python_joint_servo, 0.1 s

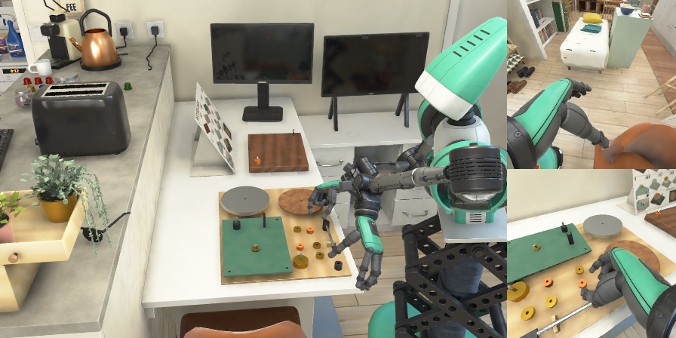R joints 20 29 -45 130 -4 -76 96, 453 -19 77, 26 55 -80, 89 -46 -2, 22, tips 15 21 124, 15 72 125, 6 44 74, -10 40 66, -22 39 59. L joints 0 126 1 144 -102 96 24, 347 412 215, 50 36 -79, 65 -76 7, 96, tips 15 12 123, 21 -106 124, 4 -106 125, -13 -107 122, -28 -104 102. Torso joints 205. Base. Camera 359 1374 1034, 19 -85 -49, -98 -21 -2
right.servo_j([0.357, 0.514, -0.786, 2.265, -0.068, -1.334, 1.679])
right.gripper.move(0.022)
right.move_thumb(0.015, 0.021, 0.124)
right.move_index(0.015, 0.072, 0.125)
right.move_middle(0.006, 0.044, 0.074)
right.move_ring(-0.010, 0.040, 0.066)
right.move_little(-0.022, 0.039, 0.059)
left.servo_j([0.008, 2.195, 0.014, 2.509, -1.788, 1.680, 0.422])
left.gripper.move(0.096)
left.move_thumb(0.015, 0.012, 0.123)
left.move_index(0.021, -0.106, 0.124)
left.move_middle(0.004, -0.106, 0.125)
left.move_ring(-0.013, -0.107, 0.122)
left.move_little(-0.028, -0.104, 0.102)
torso.move(0.205)
base.move(0.000, 0.000, 0.000)

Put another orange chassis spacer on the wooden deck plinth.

right.servo_j([0.463, 0.344, -0.837, 2.144, -0.162, -1.517, 1.684])
right.gripper.move(0.023)
right.move_thumb(0.015, 0.020, 0.124)
right.move_index(0.015, 0.073, 0.125)
right.move_little(-0.022, 0.039, 0.060)
left.servo_j([0.010, 2.195, 0.013, 2.510, -1.787, 1.681, 0.422])
